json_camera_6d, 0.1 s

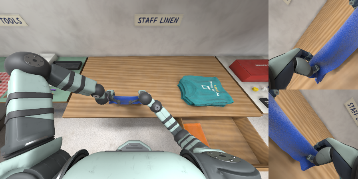R 47 69 700, 0 57 82, -1 -82 57, 10, tips 14 30 104, 16 52 105, 3 52 105, -11 48 103. L -163 67 698, 0 57 82, 0 82 -57, 10, tips 14 -31 103, 19 -53 105, 4 -53 105, -11 -51 103. Base. Head 0 55. Camera 1517, 0 -57 -82
{"right": {"position": [0.047, 0.069, 0.700], "rotation": [-1.000, 0.004, -0.007, -0.008, -0.825, 0.566], "gripper": 0.010, "thumb": [0.014, 0.030, 0.104], "index": [0.016, 0.052, 0.105], "middle": [0.003, 0.052, 0.105], "ring": [-0.011, 0.048, 0.103]}, "left": {"position": [-0.163, 0.067, 0.698], "rotation": [1.000, 0.000, 0.004, 0.002, 0.824, -0.567], "gripper": 0.010, "thumb": [0.014, -0.031, 0.103], "index": [0.019, -0.053, 0.105], "middle": [0.004, -0.053, 0.105], "ring": [-0.011, -0.051, 0.103]}, "base": [0.000, 0.000, 0.000], "head": [0.000, 0.960]}

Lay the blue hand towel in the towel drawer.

{"right": {"position": [0.046, 0.068, 0.702], "rotation": [-1.000, 0.004, -0.006, -0.006, -0.824, 0.566], "gripper": 0.000, "thumb": [0.017, 0.057, 0.091], "index": [0.017, 0.036, 0.099], "middle": [0.004, 0.044, 0.102], "ring": [-0.011, 0.046, 0.103]}, "left": {"position": [-0.164, 0.067, 0.700], "rotation": [1.000, -0.002, 0.005, 0.004, 0.823, -0.568], "gripper": 0.000, "thumb": [0.017, -0.056, 0.091], "index": [0.017, -0.037, 0.099], "middle": [0.004, -0.045, 0.102], "ring": [-0.011, -0.049, 0.102]}, "base": [-0.044, -0.035, 0.002], "head": [0.000, 0.957]}
